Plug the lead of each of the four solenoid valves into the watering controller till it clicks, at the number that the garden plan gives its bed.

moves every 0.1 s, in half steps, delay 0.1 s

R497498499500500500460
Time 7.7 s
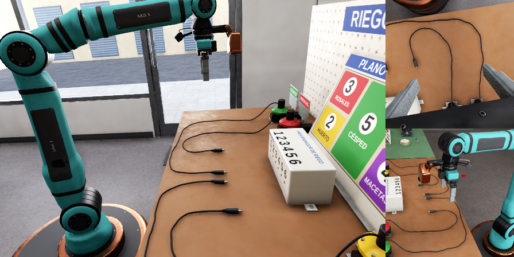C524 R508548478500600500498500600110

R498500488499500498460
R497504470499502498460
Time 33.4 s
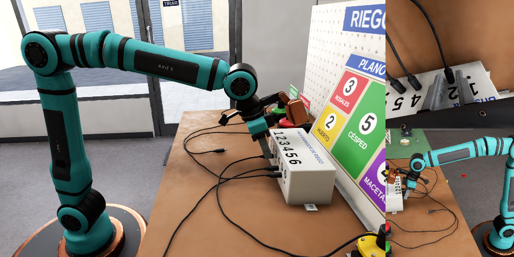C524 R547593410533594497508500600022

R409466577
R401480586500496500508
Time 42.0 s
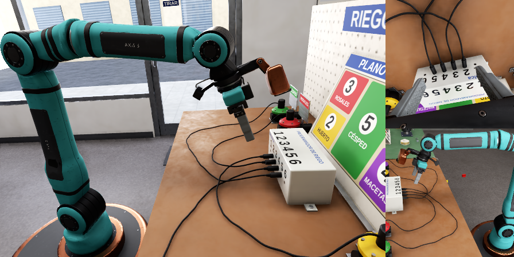C524 R531569401534594498507500600099

hold
hold
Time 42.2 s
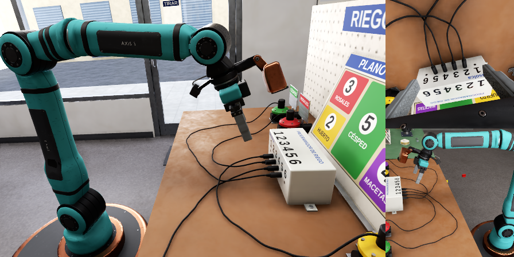C524 R529568401534594498507500600110

hold
hold
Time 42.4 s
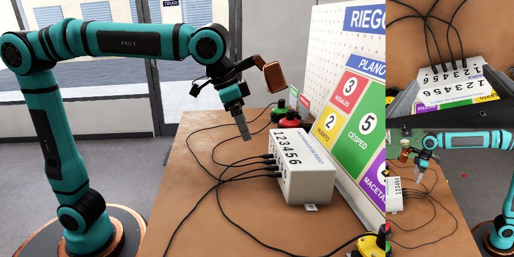C524 R529568401534594498507500600110

hold
hold
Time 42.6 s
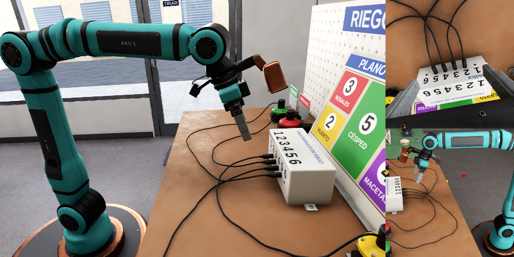C524 R529568401534594498507500600110

hold
hold
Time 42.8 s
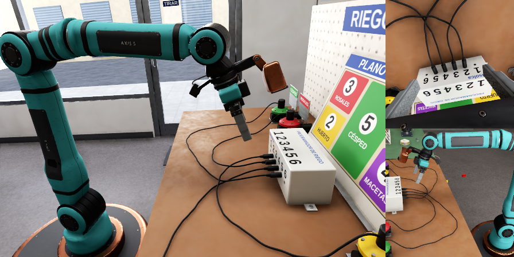C524 R529568401534594498507500600110

hold
hold
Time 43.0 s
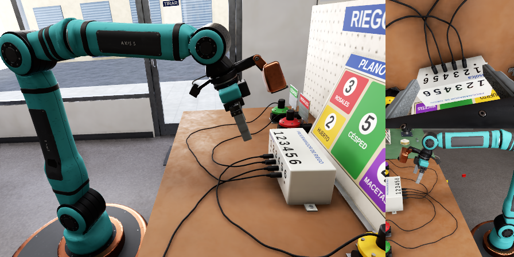C524 R529568401534594498507500600110

done
